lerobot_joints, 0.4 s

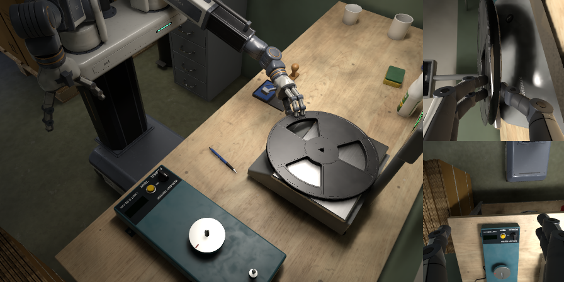R joints 37 115 34 0 -115 -127, 382 -417 311, 0 0 -100, 0 100 0, 126, tips 0 -75 146, 12 74 147, -12 74 147. L joints 7 70 138 93 -39 -106, 769 106 115, 81 -53 -24, -20 14 -97, 12, tips 0 14 145, 12 -15 146, -12 -15 146. Torso joints 707. Camera 1014 -648 897, -40 49 -78, 78 63 0
{"right_j1.pos": 36.7, "right_j2.pos": 114.6, "right_j3.pos": 34.2, "right_j4.pos": 0.0, "right_j5.pos": -114.6, "right_j6.pos": -126.7, "right_grip.pos": 100, "right_thumb_x.pos": 0.0, "right_thumb_y.pos": -74.9, "right_thumb_z.pos": 145.6, "right_index_x.pos": 11.5, "right_index_y.pos": 73.6, "right_index_z.pos": 146.7, "right_middle_x.pos": -11.5, "right_middle_y.pos": 73.6, "right_middle_z.pos": 146.7, "left_j1.pos": 7.2, "left_j2.pos": 69.8, "left_j3.pos": 138.3, "left_j4.pos": 92.9, "left_j5.pos": -39.2, "left_j6.pos": -105.6, "left_grip.pos": 9, "left_thumb_x.pos": 0.0, "left_thumb_y.pos": 13.6, "left_thumb_z.pos": 144.9, "left_index_x.pos": 11.5, "left_index_y.pos": -15.5, "left_index_z.pos": 145.8, "left_middle_x.pos": -11.5, "left_middle_y.pos": -15.3, "left_middle_z.pos": 145.9, "t1.pos": 707.5}

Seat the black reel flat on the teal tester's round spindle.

{"right_j1.pos": 36.7, "right_j2.pos": 114.6, "right_j3.pos": 34.2, "right_j4.pos": 0.0, "right_j5.pos": -114.6, "right_j6.pos": -126.7, "right_grip.pos": 100, "right_thumb_x.pos": 0.0, "right_thumb_y.pos": -74.9, "right_thumb_z.pos": 145.6, "right_index_x.pos": 11.5, "right_index_y.pos": 73.6, "right_index_z.pos": 146.8, "right_middle_x.pos": -11.5, "right_middle_y.pos": 73.6, "right_middle_z.pos": 146.8, "left_j1.pos": 7.3, "left_j2.pos": 69.3, "left_j3.pos": 138.0, "left_j4.pos": 95.8, "left_j5.pos": -39.8, "left_j6.pos": -108.2, "left_grip.pos": 0, "left_thumb_x.pos": 0.0, "left_thumb_y.pos": -9.6, "left_thumb_z.pos": 132.7, "left_index_x.pos": 11.5, "left_index_y.pos": 2.7, "left_index_z.pos": 138.3, "left_middle_x.pos": -11.5, "left_middle_y.pos": 2.2, "left_middle_z.pos": 138.4, "t1.pos": 707.5}
